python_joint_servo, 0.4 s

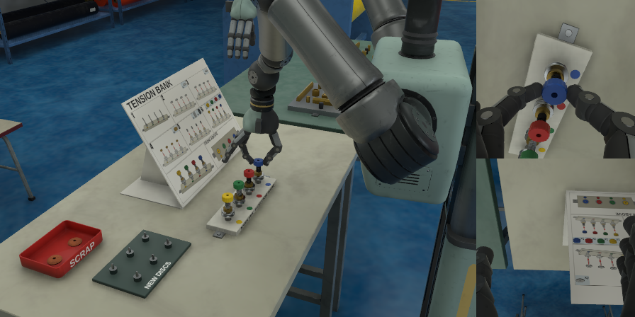R joints -26 146 27 84 -82 49 25, 528 -400 304, 0 0 -100, 0 100 0, 126, tips 0 -75 145, 23 74 147, 0 74 147, -23 74 147. L joints 137 -15 -124 105 -36 31 -141, 403 -114 85, 4 0 -100, -99 -12 -4, 21, tips 0 19 145, 23 -87 141, 0 -20 147, -23 -87 141. Torso joints 672. Base. Camera 89 1028 701, 27 -84 -46, -95 -30 -1
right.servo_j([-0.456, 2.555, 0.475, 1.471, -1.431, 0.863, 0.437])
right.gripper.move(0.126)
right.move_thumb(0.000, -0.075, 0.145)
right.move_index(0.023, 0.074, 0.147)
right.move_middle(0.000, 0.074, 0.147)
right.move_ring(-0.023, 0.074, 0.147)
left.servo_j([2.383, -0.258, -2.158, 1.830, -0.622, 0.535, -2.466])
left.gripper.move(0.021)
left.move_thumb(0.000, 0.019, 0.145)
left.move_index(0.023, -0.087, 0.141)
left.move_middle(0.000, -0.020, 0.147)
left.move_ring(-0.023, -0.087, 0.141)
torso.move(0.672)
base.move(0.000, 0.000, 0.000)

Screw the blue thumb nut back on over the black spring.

right.servo_j([-0.457, 2.555, 0.474, 1.469, -1.431, 0.864, 0.436])
left.servo_j([2.312, -0.231, -2.094, 1.805, -0.757, 0.523, -2.192])
left.gripper.move(0.025)
left.move_thumb(0.000, 0.021, 0.145)
left.move_middle(0.000, -0.022, 0.147)
